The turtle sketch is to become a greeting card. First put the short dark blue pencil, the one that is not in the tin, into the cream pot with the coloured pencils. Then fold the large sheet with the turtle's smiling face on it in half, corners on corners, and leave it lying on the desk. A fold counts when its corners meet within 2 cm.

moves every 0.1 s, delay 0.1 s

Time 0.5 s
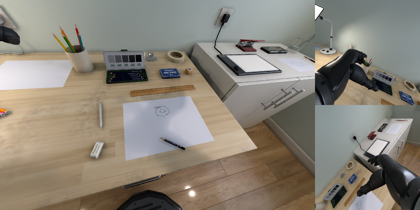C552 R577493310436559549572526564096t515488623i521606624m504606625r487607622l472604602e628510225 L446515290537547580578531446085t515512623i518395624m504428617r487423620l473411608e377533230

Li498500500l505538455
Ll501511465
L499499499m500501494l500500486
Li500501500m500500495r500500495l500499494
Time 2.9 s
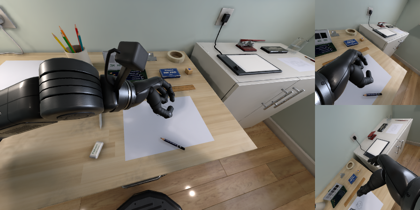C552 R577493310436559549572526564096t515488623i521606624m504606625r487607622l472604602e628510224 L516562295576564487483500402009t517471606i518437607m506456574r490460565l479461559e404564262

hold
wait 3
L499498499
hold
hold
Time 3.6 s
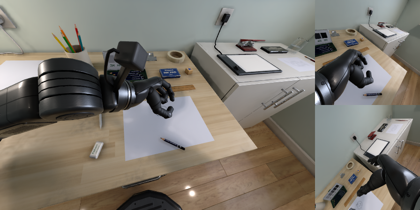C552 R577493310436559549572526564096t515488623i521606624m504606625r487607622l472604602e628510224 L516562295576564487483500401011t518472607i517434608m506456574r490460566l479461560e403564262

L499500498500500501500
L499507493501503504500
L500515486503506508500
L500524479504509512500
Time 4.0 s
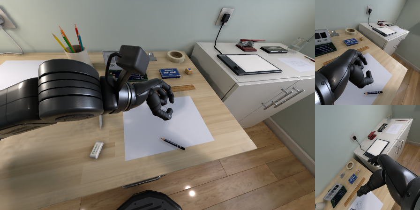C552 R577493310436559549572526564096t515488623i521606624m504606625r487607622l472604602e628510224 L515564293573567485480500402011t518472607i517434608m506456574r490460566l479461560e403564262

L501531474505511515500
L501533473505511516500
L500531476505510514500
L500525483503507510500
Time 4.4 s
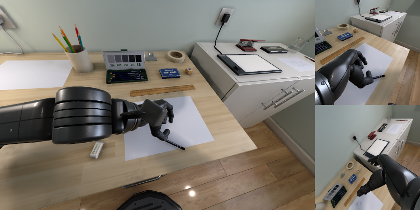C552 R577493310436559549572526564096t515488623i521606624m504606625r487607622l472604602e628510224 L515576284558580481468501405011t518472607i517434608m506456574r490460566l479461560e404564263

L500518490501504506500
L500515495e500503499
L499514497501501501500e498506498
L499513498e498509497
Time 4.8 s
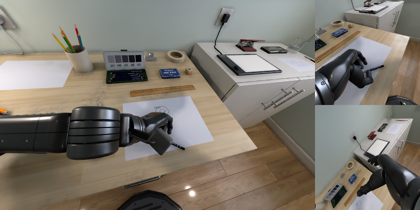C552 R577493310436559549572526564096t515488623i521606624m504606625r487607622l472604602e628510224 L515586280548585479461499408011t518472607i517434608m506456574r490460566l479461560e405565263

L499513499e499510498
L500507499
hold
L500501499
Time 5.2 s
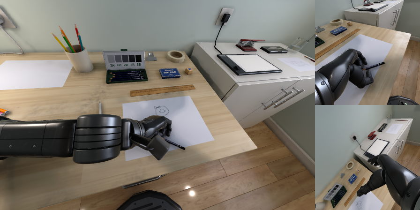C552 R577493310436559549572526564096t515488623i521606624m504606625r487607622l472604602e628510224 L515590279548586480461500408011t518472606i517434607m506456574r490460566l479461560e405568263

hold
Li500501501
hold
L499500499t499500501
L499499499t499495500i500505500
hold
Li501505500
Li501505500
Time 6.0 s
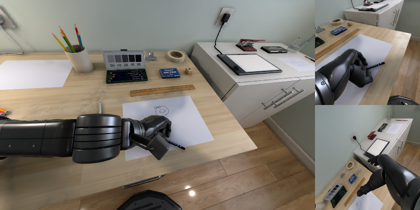C552 R577493310436559549572526564096t515488623i521606624m504606625r487607622l472604602e628510224 L515590279547586480461500408007t518469607i518437608m506457574r490460566l479461560e405567263

Lt500498500i501505500
Lt500498500i500505500
Lt500497500i500505500
L500499499t500497500i501505500
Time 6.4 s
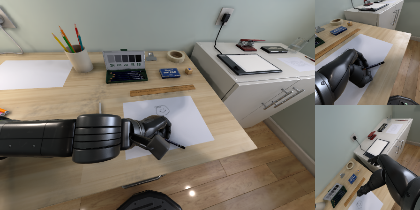C552 R577493310436559549572526564096t515488623i521606624m504606625r487607622l472604602e628510224 L515590279547586480461500408001t518466606i519443608m506457574r490460566l479461560e405567263

Lt500497500i501505499
Lt500497500i501505499
Lt500499499i500502499
Lt500496498i500505497m500500497r500500497l500499498
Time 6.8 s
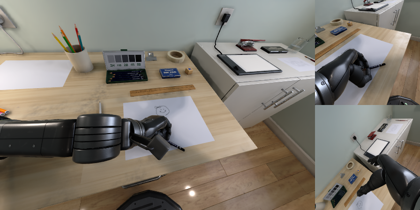C552 R577493310436559549572526564096t515488623i521606624m504606625r487607622l472604602e628510224 L515590279547586480461500408000t518464607i519447609m506457574r490460566l479461560e405567263

Ll501500497
Li501505497m500500497r500500497l501500497
Lm500500497r500500497l501499498
Lt500497498i501503498m500500497l500500498
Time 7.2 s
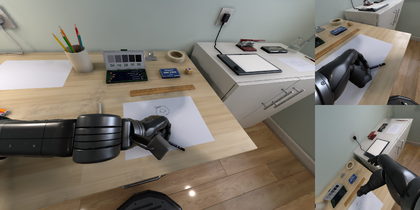C552 R577493310436559549572526564096t515488623i521606624m504606625r487607622l472604602e628510224 L515590279547586480461500408000t518464607i519447608m506456571r490460563l479461557e405567263

Lm500500497r500499498l500499498
hold
L500495499t500497499
L500491499
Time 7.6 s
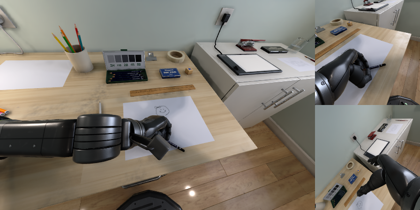C552 R577493310436559549572526564096t515488623i521606624m504606625r487607622l472604602e628510224 L515590279547586480461500408000t517465606i519447608m506456567r491459560l479460554e405567263

L499487499
L499485499
L499481499
L500479499
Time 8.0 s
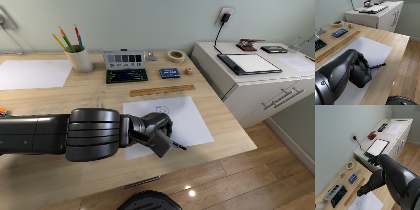C552 R577493310436559549572526564096t515488623i521606624m504606625r487607622l472604602e628510224 L515585279547586480461500408000t517465607i519447608m506456567r491459560l479460554e405565263

L500484499
hold
hold
hold
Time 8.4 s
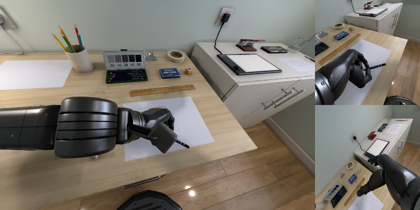C552 R577493310436559549572526564096t515488623i521606624m504606625r487607622l472604602e628510224 L515580279547586480461500408000t517465607i519447608m506456567r491459560l479460554e406561264

L495496505505502500500
L490493511512504500500
L485488517519506499500e481497487
L480486522525507499500
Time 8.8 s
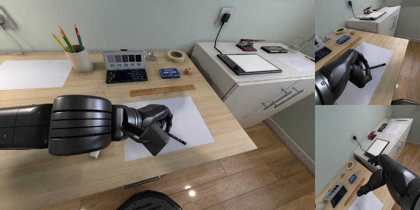C552 R577493310436559549572526564096t515488623i521606624m504606625r487607622l472604602e628510224 L513578283547588488457510410000t517465607i519447608m506456567r491459560l479460554e404561263

L477484525528508500500
L474484526530508501500i500504498m500500501
L472484527530507501500t500496498m500499500
L470484527530506502500r499499499l500500499
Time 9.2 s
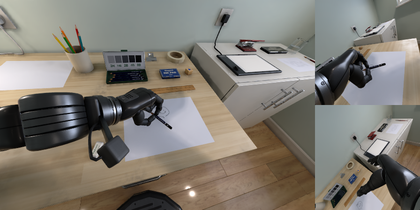C552 R577493310436559549572526564096t515488623i521606624m504606625r487607622l472604602e628510224 L503572295546587518448543426000t517465607i519447608m507456568r491459560l479460554e394561255

L468484526529505504500t501495498i501505498m500499498r499499498e476499474
L466483526530504505500l500500498e477496473
L463483526530503506500i501505497m500500498r500499498e478495472
L461483526530503507500l500499499
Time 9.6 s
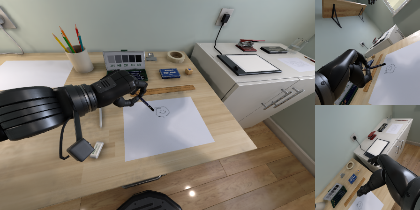C552 R577493310436559549572526564096t515488623i521606624m504606625r487607622l472604602e628510224 L489566307543576550440565454000t517465607i519448609m507455566r490458559l478459553e384561244

L457483526529502508500
L455483526528502510500
L452483526528501512500
L449482525528501513500t500496498i501504498
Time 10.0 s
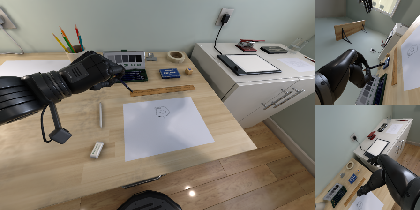C552 R577493310436559549572526564096t515488623i521606624m504606625r487607622l472604602e628510224 L474559318537558573431569480000t517465607i519448608m507456565r490457558l478459552e376557233

L446482524527501515500m500500501l501501501
L444482523525501516500t500497498i500503498m500500502r500501501
L441482522523501518500i500503498r500501502l501501502
L440483520521502519500m500500502
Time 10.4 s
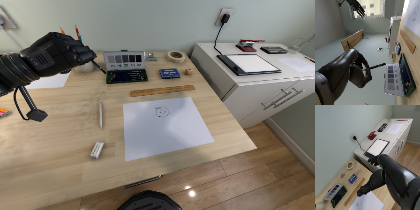C552 R577493310436559549572526564096t515488623i521606624m504606625r487607622l472604602e628510224 L451551329528533590417555506000t517465607i519448609m507456566r490458558l479459553e373544224

L439482519519503521500
L440484518517504522500
L442484517515504522500
L446486517512505520500
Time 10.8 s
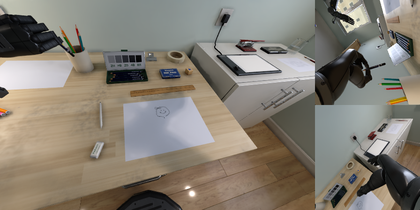C552 R577493310436559549572526564096t515488623i521606624m504606625r487607622l472604602e628510224 L423543338525512596405520523000t517465607i519448608m507456567r490458560l479460554e373536222

L465492520508504514500
L485498523505502508500
L500503526t500496498
L506505524
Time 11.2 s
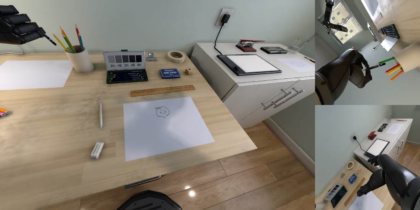C552 R577493310436559549572526564096t515488623i521606624m504606625r487607622l472604602e628510224 L410540346528507596404500528000t517465607i519448608m507456567r490458560l479460554e377534230

L506503515
hold
Lt500497499
hold
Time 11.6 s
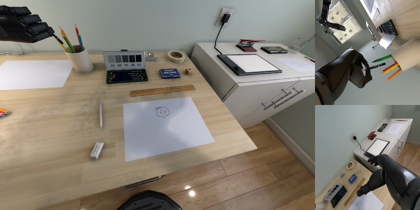C552 R577493310436559549572526564096t515488623i521606624m504606625r487607622l472604602e628510224 L412542352528507596404500528000t517465607i519448608m507456567r490458560l479460554e380535237

hold
hold
hold
hold
L500499499
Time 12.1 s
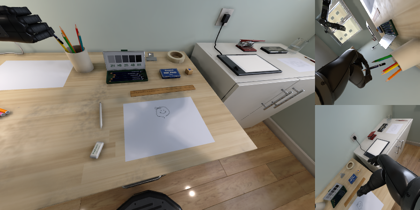C552 R577493310436559549572526564096t515488623i521606624m504606625r487607622l472604602e628510224 L412542352528507596404500528000t517465607i519448608m507456567r490458560l479460554e380535237

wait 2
L501504504497502501500
L501509509494504502500
L502512512493506503500
L501512512493505503500
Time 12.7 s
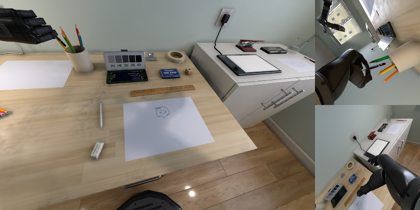C552 R577493310436559549572526564096t515488623i521606624m504606625r487607622l472604602e628510224 L412545354531513594405500531000t517465607i519448608m507456567r490458560l479460554e383535241

L501512508495504502500
L501512504
L501512501
L500513500
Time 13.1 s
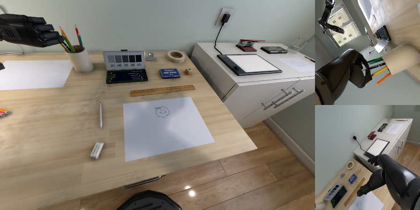C552 R577493310436559549572526564096t515488623i521606624m504606625r487607622l472604602e628510224 L413550357536519592407500536000t517465607i519448608m507456567r490458560l479460554e389537248

L500513500
L500512500
L500507500
hold
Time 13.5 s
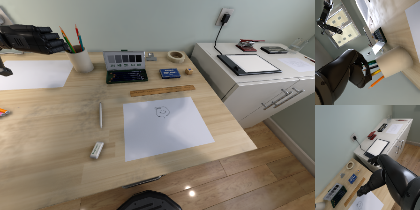C552 R577493310436559549572526564096t515488623i521606624m504606625r487607622l472604602e628510224 L413556358535519592407500536000t517465607i519448608m507456567r490458560l479460554e389540249

hold
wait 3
Lt500498499i500502499
Lt500499500i500501500
Lt500501500i500499500
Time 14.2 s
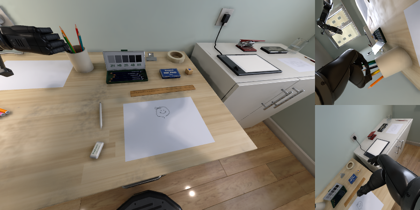C552 R577493310436559549572526564096t515488623i521606624m504606625r487607622l472604602e628510224 L413556358535519592407500536000t517465607i519448608m507456567r490458560l479460554e389540249

Lt500502500i500498500
Lt500503500i500497500
Lt500505500i499492500m500500502r500501502l500500501
Lt500503500i499492500m500501503r500500502l500501502
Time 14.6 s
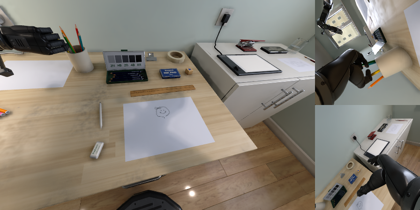C552 R577493310436559549572526564096t515488623i521606624m504606625r487607622l472604602e628510224 L413556358535519592407500536001t517467607i519446609m507456568r490458560l479460554e389540249

Lt500500499i499494499m500501504r500500503l500501504
Lm500500504r500500502l500501504
Lr500500502l500500502
Lm500500502r500500502l500500501
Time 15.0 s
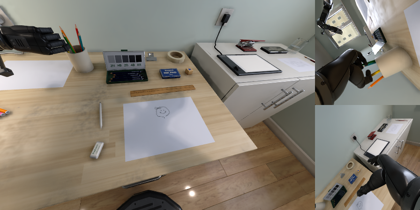C552 R577493310436559549572526564096t515488623i521606624m504606625r487607622l472604602e628510224 L413556358535519592407500536006t517468606i518438608m507456572r490459563l478461558e389540249

Li500501500
Ll501500501
Lr500501501
hold
Lr500501501
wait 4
L497495490
L494492482
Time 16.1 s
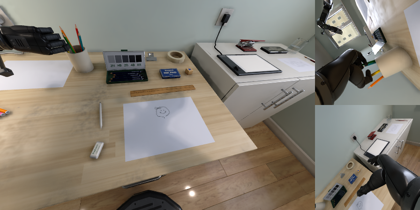C552 R577493310436559549572526564096t515488623i521606624m504606625r487607622l472604602e628510224 L413556358535519592407500536006t517468606i518438608m507457574r490460566l479461560e389540249

L489487473500500500500e483487475
L488485468e482486471
L486484465e481490468
L487485466
